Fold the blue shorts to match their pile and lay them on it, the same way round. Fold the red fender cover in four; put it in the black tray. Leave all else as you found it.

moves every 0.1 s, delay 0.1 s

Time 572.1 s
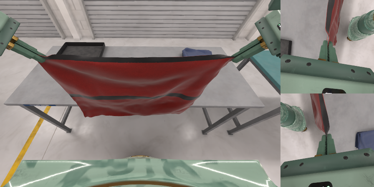C554 R577560328466591523499475597003e632544264 L417560328542588523497526404002e363538256 E500554

R502527498497500500500 L501527500497500500500
R501530498496501500500 L501529500497500500500
R501530499497501500500 L500530500497500500500
R500529499497500500500 L500530501497500500500
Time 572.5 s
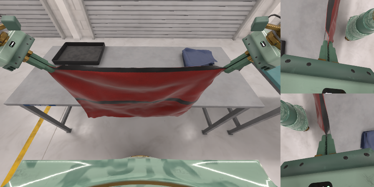C554 R577573328466592519500480598003e632547261 L417572328542589518497522402002e363540255 E500554

R500529499497500500500 L500529502497500500500
R500530501498500500500 L500530503
R500531503499500500500 L500530503498500501500
R500530505499500500500 L500530504
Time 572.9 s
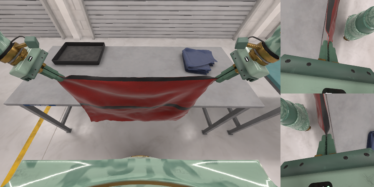C554 R577586329466593515500484599003e632550260 L417586329542589515497518402002e363543256 E500554

R501529507499500500500 L500529506499500500500
R501528508499500500500 L500528508499500500500
R500527509499500500500 L500527509
R500525512 L500525512
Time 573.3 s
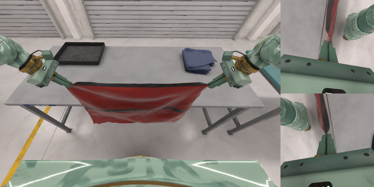C554 R577599332466593514500485599003e631556261 L418599332542590513496516401002e365548259 E500554

R500523515501501500500 L500523516
R500521520 L500521520502499500500
R500519524502500500500 L500519523
R500517526502500500500 L500517526502500500500e511509518
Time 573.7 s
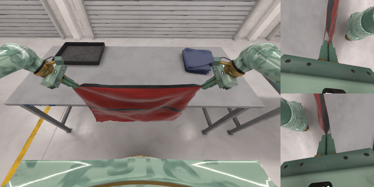C554 R577609340466593514500485599003e627562265 L418609340542589514497517401002e368553264 E500554

R500514527503500500500 L500515528502500501500
R500511528504500500500 L500512528504500501500
R501509529505501499500 L500509528505500500500
R501507527505501499500 L500506527505499500500
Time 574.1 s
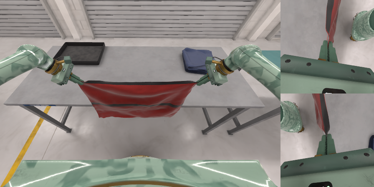C554 R577616352465592518500481598003e620568273 L418616352542589517496521402002e373558273 E500554

R500504525505500500500 L500504525505499500500
R500502520504500500500 L500502520504500501500
R500501514503500500500 L500501514503500501500
R500499507 L500500507
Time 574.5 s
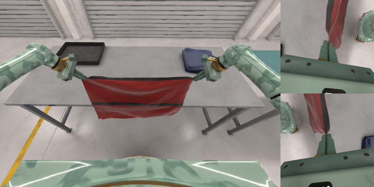C554 R577618361466591523500475597003e614571278 L418618362542588522496526404002e379561279 E500554

hold
hold
hold
hold
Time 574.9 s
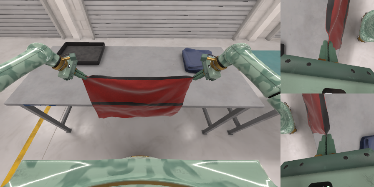C554 R577618363466591524500474597003e613572280 L418618363542588523497527404002e380561280 E500554

hold
hold
B502500500
B506500500
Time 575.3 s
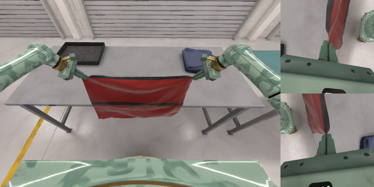C554 R577618363466591524500474597003e613572280 L418618363542588523497527404002e379561280 E500554

B509500500
B512500500
B514500499
B517500499
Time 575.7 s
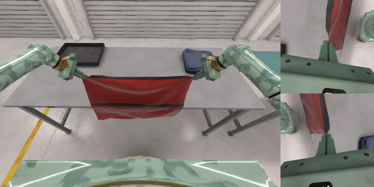C554 R577618363466591524500474597003e613572279 L418618363542588523497527404002e379561279 E500554

B520500499
B522500500
B523501500
B525501499
